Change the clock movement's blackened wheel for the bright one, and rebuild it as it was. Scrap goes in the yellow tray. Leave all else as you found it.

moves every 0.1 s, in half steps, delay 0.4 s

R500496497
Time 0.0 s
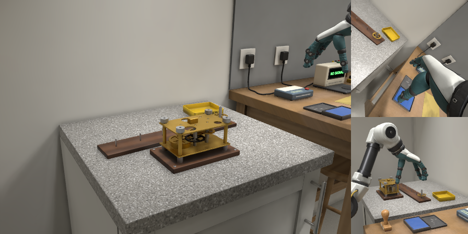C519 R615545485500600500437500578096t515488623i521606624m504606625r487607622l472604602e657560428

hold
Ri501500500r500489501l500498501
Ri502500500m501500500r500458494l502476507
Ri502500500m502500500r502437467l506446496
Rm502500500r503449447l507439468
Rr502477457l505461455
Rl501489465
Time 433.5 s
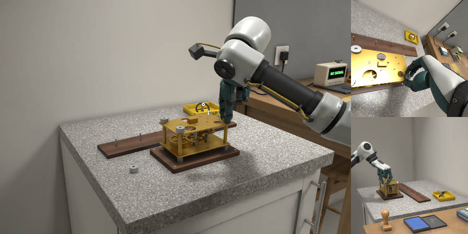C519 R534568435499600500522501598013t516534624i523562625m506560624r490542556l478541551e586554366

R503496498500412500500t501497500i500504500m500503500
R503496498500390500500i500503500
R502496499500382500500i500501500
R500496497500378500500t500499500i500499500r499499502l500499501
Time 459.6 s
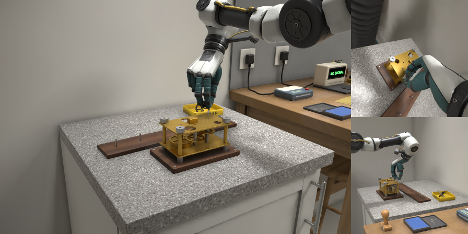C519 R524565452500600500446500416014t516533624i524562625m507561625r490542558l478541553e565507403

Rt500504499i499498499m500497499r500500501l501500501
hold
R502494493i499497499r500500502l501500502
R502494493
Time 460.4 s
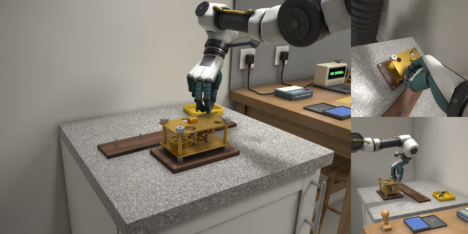C519 R524567452500600500446500416014t516533624i523562625m506560625r490542559l479541553e565508403

R502494493
R503494490
hold
R502496493t500506499r500500499l500500499
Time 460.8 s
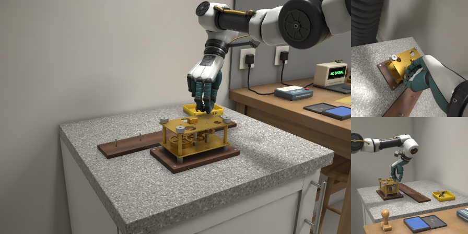C519 R524567452500600500446500416014t516533624i523562625m506560625r490542559l479541554e565508403

hold
hold
R502498493t501511497i499495499m500495498
R504502492500502500500t501518494i499492497m500492496
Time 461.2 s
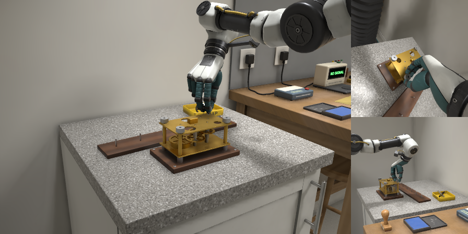C519 R524567452500600501446501416014t515532624i523562625m506560625r490542559l479541554e566510403

R505502494500518500500t502519493i499491497m500491496r500501498l500501499
R505498494500536500500i499491497m500491496
R505496494500552500500t502519493m500491496l500501498
R505496494500566500500i498491497r500500499
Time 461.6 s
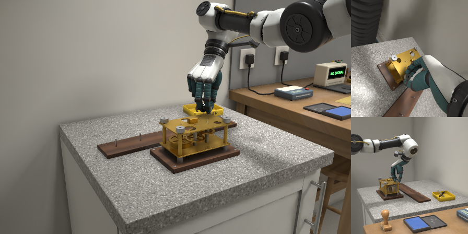C519 R524567452500600500446500416013t515533625i523562625m506560625r490542558l478541553e567510403

R504496495500578500500m499490496
R502494493500588500500
R502494493500594500500
R502496493501598502500
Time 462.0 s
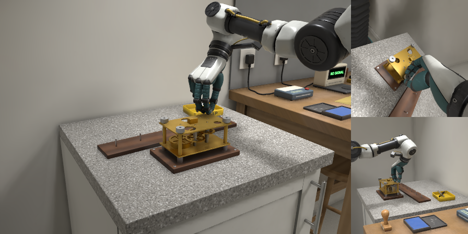C519 R524568452501600501428501431012t514534624i524560624m506560625r490543557l478542551e581522402

R501496494501602502500
R501496494501602502500
R502496496500604500500t505518494m500488495
R501496494500610500500
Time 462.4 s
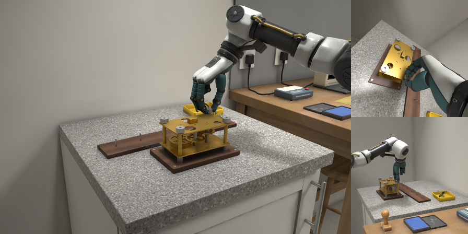C519 R524568451501600500402501481012t513534624i523561624m505560625r490543556l478542551e601531398

R502496496500618500500
R501496494502624499500
R502494496502628499500
R499496496502632499500
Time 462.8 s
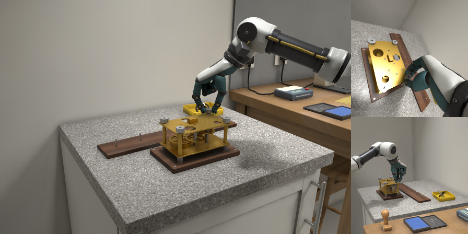C519 R524568451501600499411501546012t514535624i523561625m505560625r490543556l478542551e606539390

R499496496500634497500
R499494496500632497500
R500494497500630497500
R500494497500610497500
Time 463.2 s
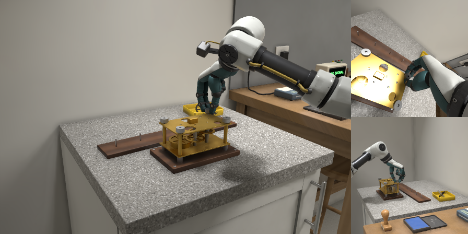C519 R524568451499600499472501596011t516535624i523562625m506559625r490543556l478542551e587548378

R502494496500580497500t500515495i499491497m500493497
R502494496500528497500t500506498i500497499m500497499
R502494496499476498500t500499500i500501500m500501500
R503494498500424500500t500497500i499504500m500503500
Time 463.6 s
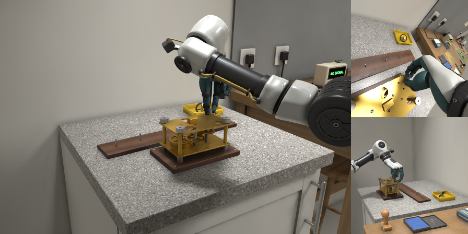C519 R524568451499600499554501584011t517534624i523562625m506558625r490543556l478542551e565541376

R503494498500390500500t500497500i499504500m500504500
R503496498501372502500
R500496497501368502500t500498500i501500500m500503500r500499501l500499501
R500496497501368502500t499498500i501498500m500502500r500498504
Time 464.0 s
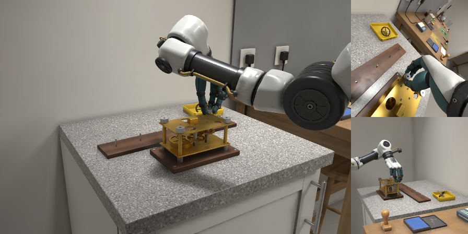C519 R524568451500600499563501578015t517532625i524563625m506560625r490543556l478542551e565541375

R499496498500370500500i500499500l501498505
R499496498500372500500l501499503
R499496498498376501500r500500502
R500496497500382503500r500500502l500500502
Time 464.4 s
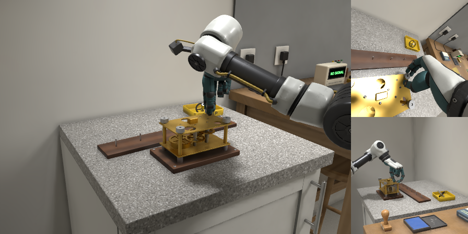C519 R525568451500600499487501599021t516530624i524566625m506564625r490542557l478541551e588547378

R500494497498390504500
R499494498497398502500r500500502
R497494500498400501500m501500500r500500502l500500501
R499496498498400501500
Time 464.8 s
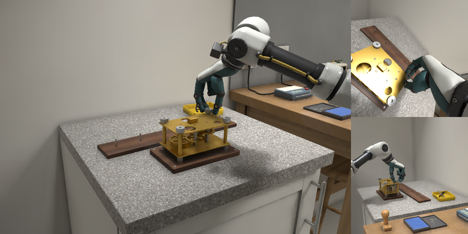C519 R525568451502600500418502557022t516529624i523565625m506565625r490541561l478540555e606538391

R499496498500402503500l501500501
R499496498498406501500r500500501l501500501
R499496498500412500500
R499494496500420500500t499505500i501496500m500495500r500499502l500499502
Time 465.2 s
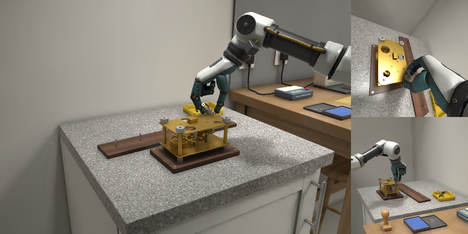C519 R525568451501600500400501493022t516529624i523565625m506565625r490541563l478540557e600530399

R499494496503432500500
R502494496502446499500t500505500i500496500m500494500
R502496496502482499500t500500499i500496501m500499500
R504496495502518499500i500496500
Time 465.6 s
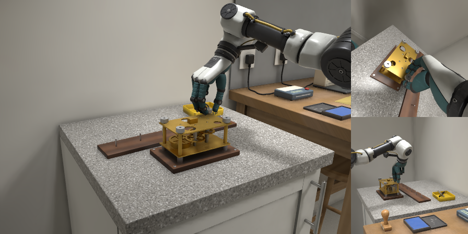C519 R524568451500600500422500437022t516529625i523565625m507565625r490541564l479540558e579521402

R506498495502548499500t500510497i499498499m500496498
R506496495500568500500t501516496i499496498m499493497r500500497l501501498
R505496496500580500500t502522493i498493497m499489495
R502496496500588500500m499488495r500500497l501501497
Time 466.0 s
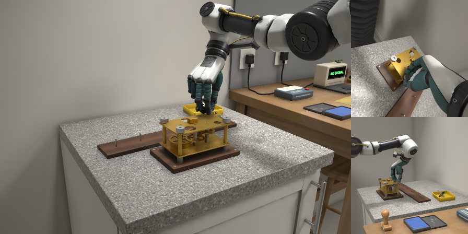C519 R524568451500600500441500420016t516530625i524561626m507561626r490540566l478539559e572516402

R501496494501594502500t503518494i498492497r500500497
R501496494501600502500r500500497l500500498
R502496496501602502500r500500497l500500498
R502496496500602503500r500500497l500500498
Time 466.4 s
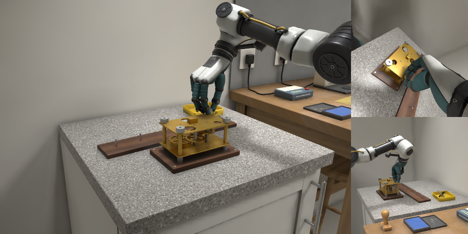C519 R525568451501600500412501452012t515534624i524560625m506561626r490540563l479540558e591527400

R502496496501604502500
R501496494500610500500i499491497r500501498l500501498
R500496497500618500500
R500496497502624499500
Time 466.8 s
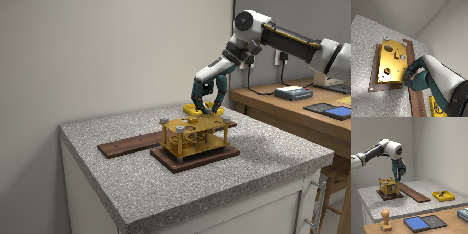C519 R524568451501600500401501514012t515535624i523561625m506561626r490540560l479540555e606534395

R502496496502630499500t501517494m500487494r500501499l500501498
R502496496502634499500
R502496496502632499500
R502496496500632497500t500517494i498490496m499488494r499501499
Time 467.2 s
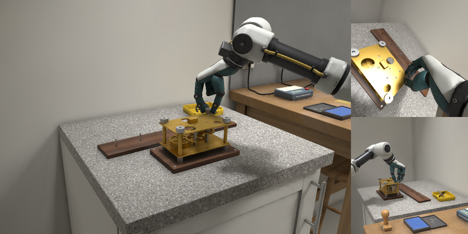C519 R524568451500600499435501576011t516535624i524561625m506561626r490541558l478541553e598545384

R502496496500630497500
R502494496500610497500
R502494496500584497500
R504492495500550497500
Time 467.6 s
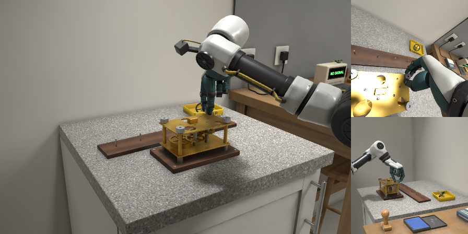C519 R524568451499600499515501599012t516535624i524561625m507560626r490541557l478542551e574546375

R504490495
Rm499490496r500501499
R504490495
hold
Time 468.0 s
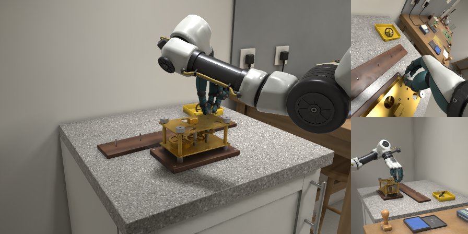C519 R524568451499600499573501568011t516534624i525561625m506560625r490542556l478542551e560537377

hold
hold
R503494498501476502500t499510497i498494498m500496498
R503498498501448502500t500501500i500499500m500501500
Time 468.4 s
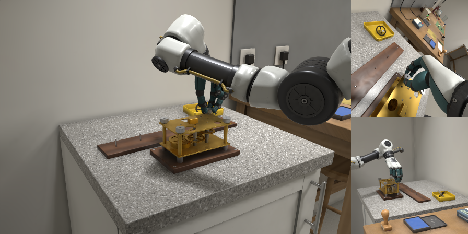C519 R524567451500600499576500564011t517534624i525561625m506558625r490543556l478542551e559536377

R503498498501412502500t500498500i500502500m500503500
R503498498500386500500t500496500i500504500m500505500
R502498499500370500500
R500498500500366500500
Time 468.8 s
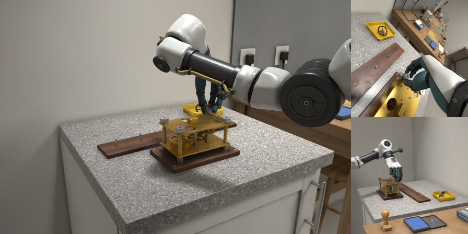C519 R524567451500600499567501574012t517533625i525562625m505558625r490543556l478542551e562539376

R499496498501366502500t499498500m500502500r500500501l500500501
R499494498501366502500i500499500m500502500r500499504l500498504
R499494496501368502500t498499500i499499500m501502500r500497505l500499503
R499494496500374503500r500498506l501498505
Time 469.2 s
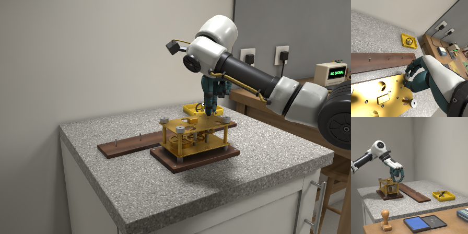C519 R525568451501600499496501600020t517530625i525566625m505563625r490543556l478542551e582547377

R499494496500382503500r500500504l500500503
R499492498500392503500r500501503
R498494497500396503500r500500502l500500502
R498494497500396503500l501499502
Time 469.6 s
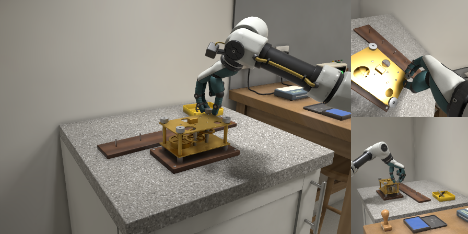C519 R525568451502600499423502563022t516528625i524565625m506565625r490540561l478540555e604541388

R498494497500398503500m500500501l501500501
R499494498500402503500l501500501
R499494498500408503500
R499496498500414500500r500500501
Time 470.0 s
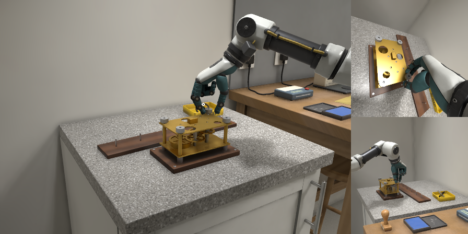C519 R525568451502600500400502499022t515528625i524565625m506565625r490541564l478540558e603532397

R498494497500420500500t500505500i500496500m500494499r500500502l500499501
R499494496502434499500
R502494496502450499500t500505500i500496500m500494500
R504496495502482499500t499500500i500496500m500499500
